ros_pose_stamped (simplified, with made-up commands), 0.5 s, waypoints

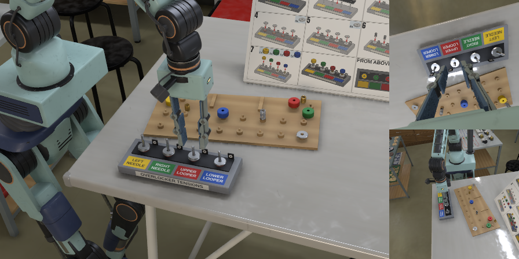R 510 -91 90, 1 0 -100, -99 -13 -1, 35. Base. Camera 1003 -885 870, -41 66 -63, 88 46 -8
pose: {position: {x: 0.5099, y: -0.0905, z: 0.0905}, orientation: {x: -0.753, y: 0.658, z: -0.001, w: 0.003}}
gripper: {position: 0.0351}
base: {forward: 0.0000, left: 0.0000, turn_left: 0.000}

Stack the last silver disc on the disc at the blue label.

pose: {position: {x: 0.6382, y: 0.0307, z: 0.0907}, orientation: {x: -0.781, y: 0.625, z: 0.002, w: 0.001}}
